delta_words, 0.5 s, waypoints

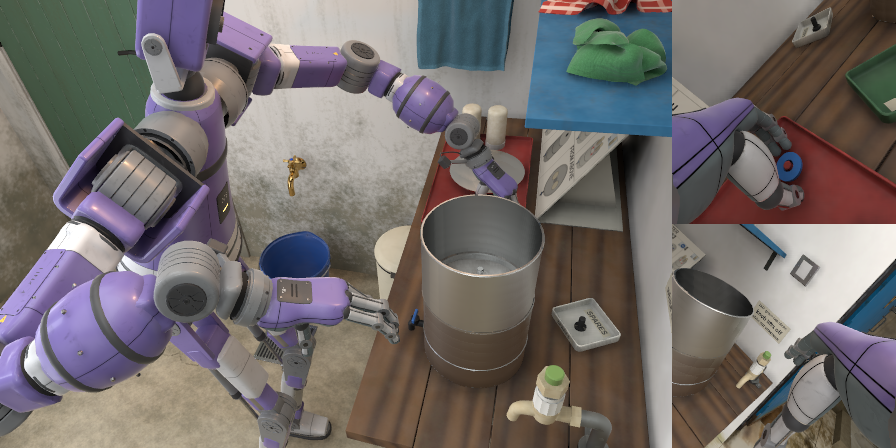R -56 571 428, 31 95 2, 95 -31 7, 96, tips 15 -12 123, 21 106 124, 4 106 125, -13 107 122. L 276 900 995, 0 100 0, -76 0 65, 46, tips 15 -17 124, 24 -77 125, 6 -77 125, -10 -40 66. Base. Camera 921, -8 66 75, 99 12 0

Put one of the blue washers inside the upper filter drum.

R right 0 L right 1 tipaway 0 close 18t500489500i500510500m500510500r500500499 B500500500
